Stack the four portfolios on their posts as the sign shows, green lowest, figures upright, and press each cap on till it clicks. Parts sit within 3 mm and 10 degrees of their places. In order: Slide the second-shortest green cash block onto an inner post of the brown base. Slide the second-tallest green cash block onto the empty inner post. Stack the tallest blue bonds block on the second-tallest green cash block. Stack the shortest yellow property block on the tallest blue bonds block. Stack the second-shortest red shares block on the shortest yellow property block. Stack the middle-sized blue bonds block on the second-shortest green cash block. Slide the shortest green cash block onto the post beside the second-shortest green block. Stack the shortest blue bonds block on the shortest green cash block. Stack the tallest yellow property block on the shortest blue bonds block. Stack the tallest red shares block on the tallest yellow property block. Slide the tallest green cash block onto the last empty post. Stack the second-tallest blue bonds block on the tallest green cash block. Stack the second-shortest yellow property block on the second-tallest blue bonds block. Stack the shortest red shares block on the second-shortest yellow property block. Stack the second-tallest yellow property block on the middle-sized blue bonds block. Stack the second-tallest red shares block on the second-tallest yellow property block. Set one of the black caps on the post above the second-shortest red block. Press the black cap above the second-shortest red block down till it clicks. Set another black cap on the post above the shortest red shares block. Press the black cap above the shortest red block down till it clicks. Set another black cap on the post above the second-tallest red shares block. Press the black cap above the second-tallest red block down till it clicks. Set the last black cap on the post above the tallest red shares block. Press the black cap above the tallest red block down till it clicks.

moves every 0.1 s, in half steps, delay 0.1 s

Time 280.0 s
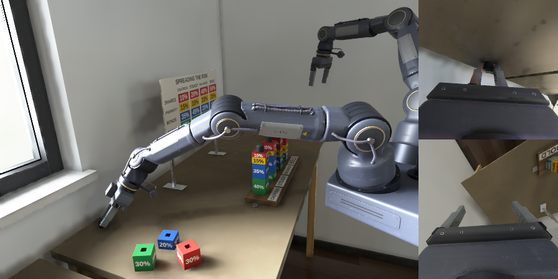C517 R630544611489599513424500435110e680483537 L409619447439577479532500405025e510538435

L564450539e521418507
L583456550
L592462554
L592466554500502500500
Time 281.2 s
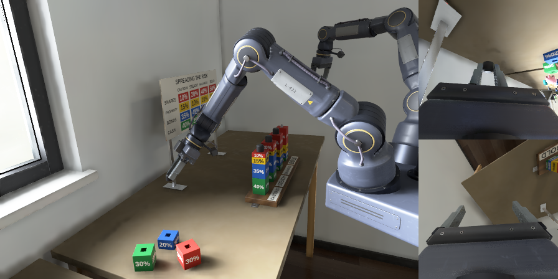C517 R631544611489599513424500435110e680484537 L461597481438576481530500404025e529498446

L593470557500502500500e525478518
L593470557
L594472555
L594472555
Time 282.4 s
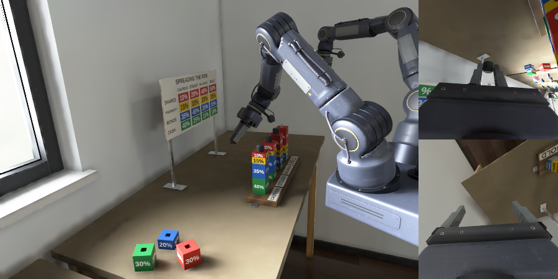C517 R631544611489599513424500435110e680483537 L520579519438577483527501404025e547488464

L590474553500502500500
L592472554e535512549
L590472553e537516549
L590472553500502500500e543518550
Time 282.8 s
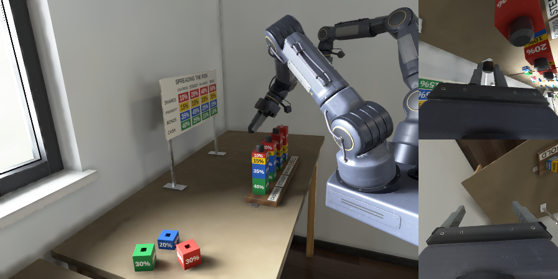C517 R631544611489599513424500435110e680483537 L539573531438577484526500403025e555489474

L592472554e550518551
L592476554e553522552
L593482557500502500500e559526555
L589490555e562532554
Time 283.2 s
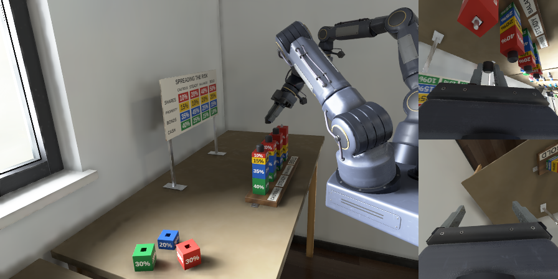C517 R631544611489599513424500435110e680484537 L559568544438576484525500403025e565493485

L573508543e553534548
L556526531e541536540
L528522515
L507512503
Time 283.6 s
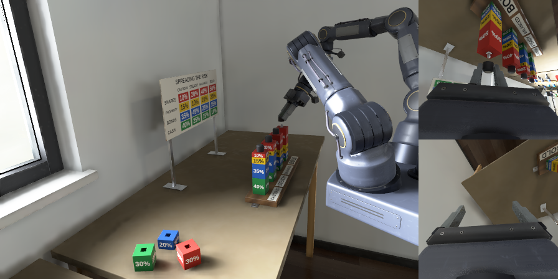C517 R631544611489599513424500435110e680483537 L574571553437576484525500403025e577501496

hold
hold
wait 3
L498498495
L496500494
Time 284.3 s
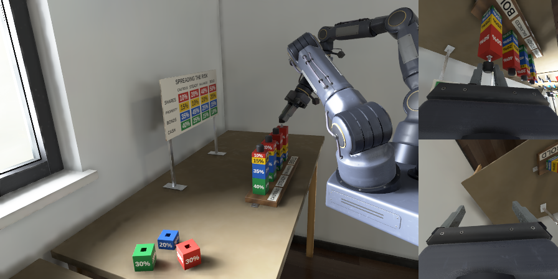C517 R631544611489599513424500435110e680483537 L573572553437576484524500403025e577501496

hold
hold
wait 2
L500504496
L500508496
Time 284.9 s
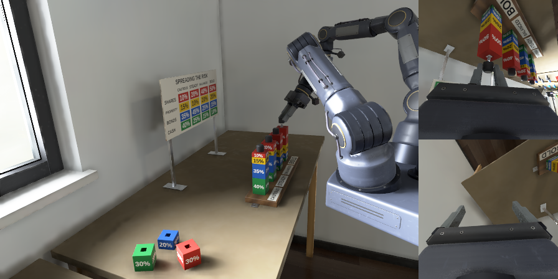C517 R631544611489599513424500435110e680483537 L573572553437576484524500403025e577501496

L500508496
L500508496
L500508496
L499508497
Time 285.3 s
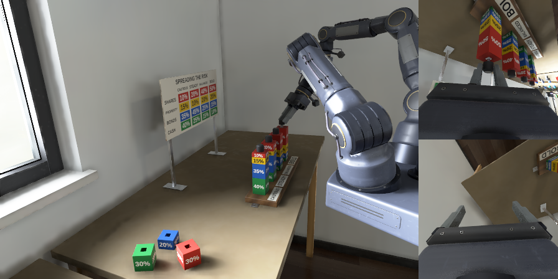C517 R631544611489599513424500435110e680483537 L573574553437576484524500403025e577501496

L499510497
L499508497
hold
hold
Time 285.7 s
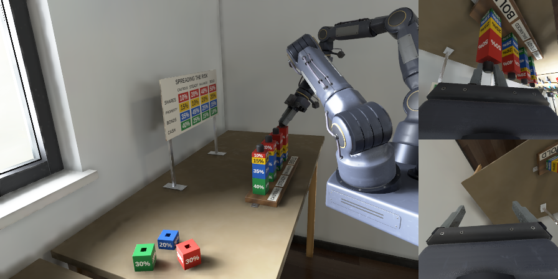C517 R631544611489599513424500435110e680483537 L573576553437576484524500403025e577502497

L499498497500500500513
hold
hold
hold
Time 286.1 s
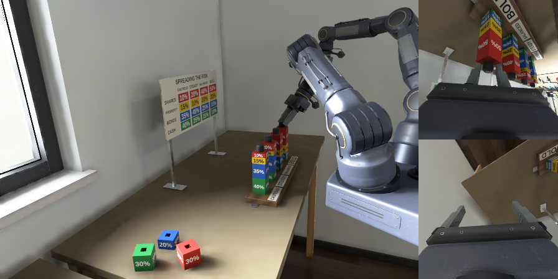C517 R631544611489599513424500435110e680483537 L573576553437576484524500403038e577502497

L500498496
L497486497
L493472497
L491466496
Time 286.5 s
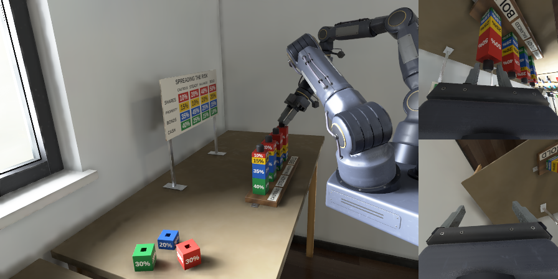C517 R631544611489599513424500435110e680483537 L573574553437576484524500403038e577502496

L492472494
L493482495
hold
hold
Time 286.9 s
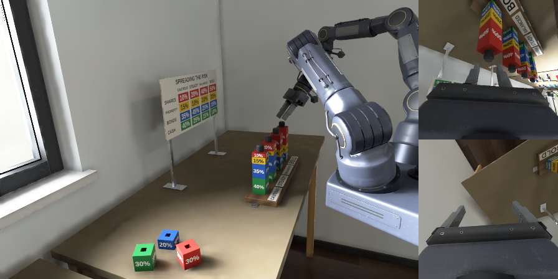C517 R631544611489599513424500435110e680483537 L571569552437576484524500403038e576499494

L499500497500500500462
hold
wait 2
L501498498
hold
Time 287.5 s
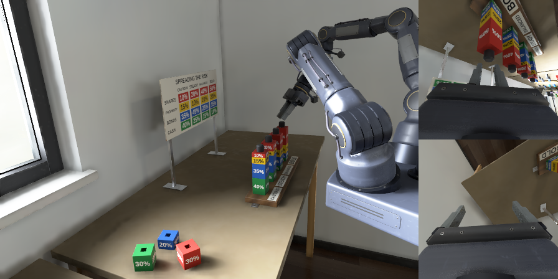C517 R631544611489599513424500435110e680483537 L571570552437576484524500403020e576499494

hold
hold
hold
L499504497
L499510497
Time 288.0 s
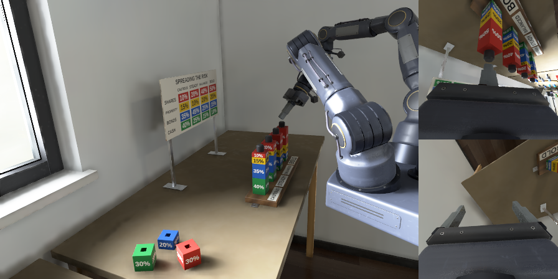C517 R631544611489599513424500435110e680483537 L571569552437576484524500403000e576499494

L499514497
L499516497
L499514497
L500520496
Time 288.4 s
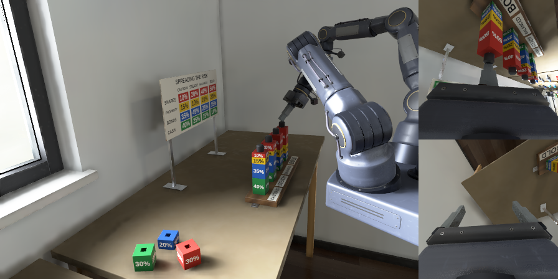C517 R631544611489599513424500435110e680483537 L571572553437576484524500403000e577500495

L497522497
L497526497
hold
hold
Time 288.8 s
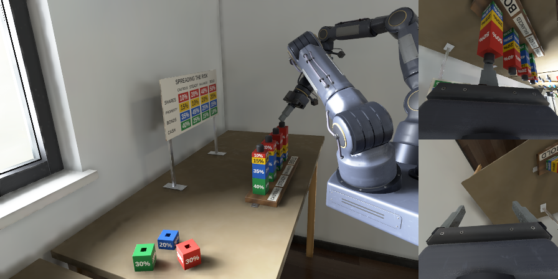C517 R631544611489599513424500435110e680483537 L572572553436575485525501403000e577500496

L497502497e490502498
L498480495e490494493
L498476495
hold
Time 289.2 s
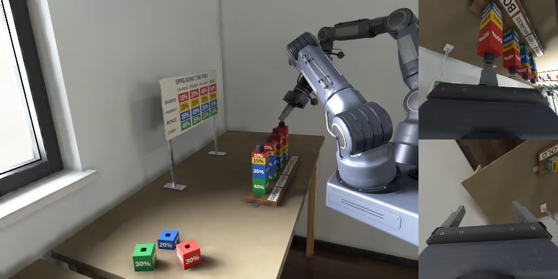C517 R631544611489599513424500435110e680484537 L571570553437576484524500403000e576500495

L502496496
hold
L501494498500500500540
L502472495500500500540
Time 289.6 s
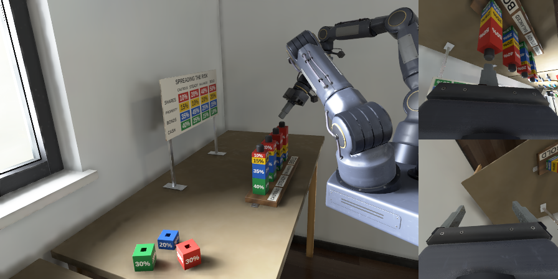C517 R631544611489599513424500435110e680483537 L571569553437576484524500403000e576499494

L508448492502500501540
L524430485502500501540
L541426477500500500540
L544440476500500500540e534470478
